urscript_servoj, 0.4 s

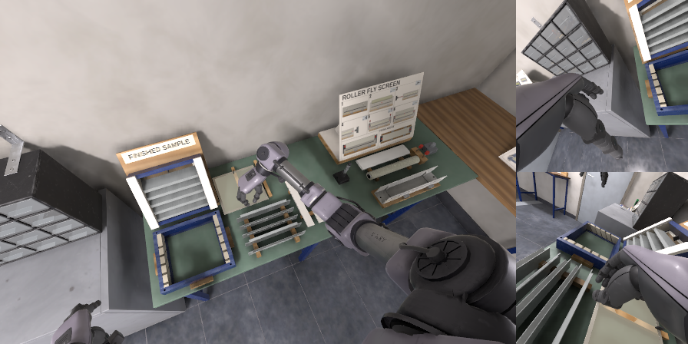R joints 17 22 77 64 -90 -62, 470 -302 95, -18 17 -97, 45 89 8, 14, tips 15 32 124, 22 61 125, 5 61 125, -11 40 66, -27 38 60. L joints 4 19 118 -164 83 -171, 470 222 217, 0 0 -100, -100 0 0, 96, tips 15 12 123, 26 -105 124, 5 -106 125, -16 -106 122, -40 -102 103. Torso joints 609. Base. Head -48 58. Camera 206 -51 888, 35 -39 -85, -74 -67 0
servoj([0.2942, 0.3876, 1.3522, 1.1220, -1.5640, -1.0824]) # right
rq_move(218) # right
set_thumb([0.015, 0.032, 0.124]) # right
set_index([0.022, 0.061, 0.125]) # right
set_middle([0.005, 0.061, 0.125]) # right
set_ring([-0.011, 0.040, 0.066]) # right
set_little([-0.027, 0.038, 0.060]) # right
servoj([0.0686, 0.3347, 2.0521, -2.8628, 1.4524, -2.9887]) # left
rq_move(0) # left
set_thumb([0.015, 0.012, 0.123]) # left
set_index([0.026, -0.105, 0.124]) # left
set_middle([0.005, -0.106, 0.125]) # left
set_ring([-0.016, -0.106, 0.122]) # left
set_little([-0.040, -0.102, 0.103]) # left
set_torso([0.609])
set_base([0.000, 0.000, 0.0000])
set_head([-0.8378, 1.0127])

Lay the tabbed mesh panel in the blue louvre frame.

servoj([0.4197, 0.3388, 1.1499, 1.0543, -1.5432, -1.1741]) # right
set_index([0.022, 0.062, 0.126]) # right
set_ring([-0.011, 0.041, 0.066]) # right
set_little([-0.027, 0.037, 0.060]) # right
servoj([0.0686, 0.3363, 2.0508, -2.8592, 1.4520, -2.9875]) # left
set_base([0.000, 0.000, -0.0001])
set_head([-0.8359, 1.0129])
